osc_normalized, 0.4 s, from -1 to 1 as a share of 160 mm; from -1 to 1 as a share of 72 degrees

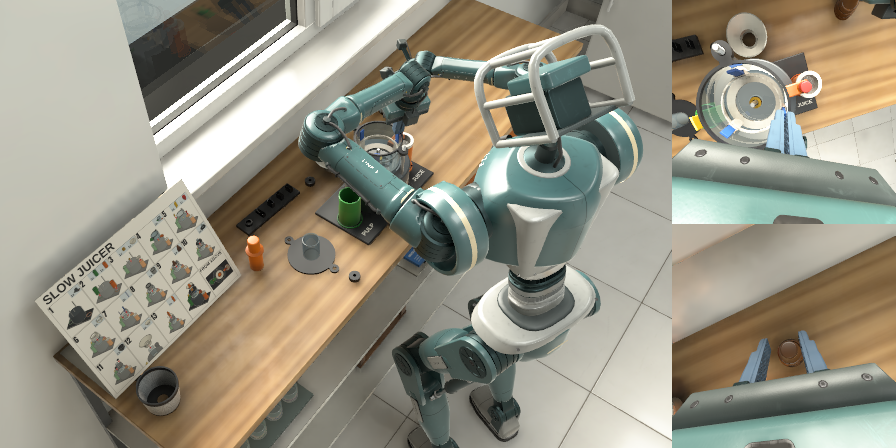R 739 -166 878, 64 6 -76, 11 -99 1, 40. L 463 10 1016, 25 -6 -97, -18 -98 1, 3. Base. Camera -565 865 2271, 53 -34 -78, -55 -84 0

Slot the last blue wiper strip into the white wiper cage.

[0.000, 0.000, 0.000, 0.000, 0.000, 0.000, 0.27, 0.000, 0.000, -0.003, 0.000, 0.000, 0.000, 0.77, 0.000, 0.000, 0.000]
